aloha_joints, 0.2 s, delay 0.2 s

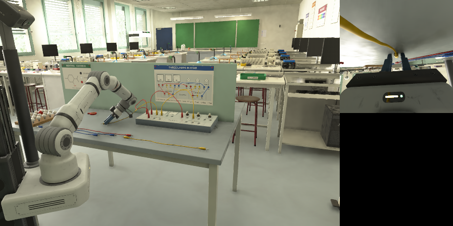R joints -55 56 68 40 89 43, 277 562 15, -77 2 -64, -2 -100 -1, 23. Torso joints 432. Base. Camera 260 -1012 525, 27 92 -29, 96 -29 -3
[-0.963, 0.976, 1.191, 0.693, 1.561, 0.750, 0.21, 0.432, 0.000, 0.000, 0.000]

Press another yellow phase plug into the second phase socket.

[-0.963, 0.980, 1.187, 0.693, 1.561, 0.751, 0.00, 0.432, 0.000, 0.000, 0.000]
